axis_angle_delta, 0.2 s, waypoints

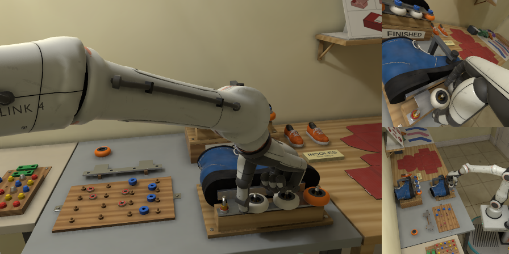R 509 -251 91, 9 10 -99, 78 -62 1, 45, tips 21 20 177, 22 112 178, 9 62 104, -14 57 92, -30 55 82. Base. Camera -110 -239 516, 90 20 -38, 19 -98 -5

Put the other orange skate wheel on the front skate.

position: 0.1 0.0 2.7; gripper: 4.5; thumb: 0.0 0.0 0.0; index: 0.0 0.2 0.0; middle: 0.0 0.0 0.0; ring: 0.0 0.0 0.1; little: 0.1 0.0 0.2
base: 0.0 0.0 0.0
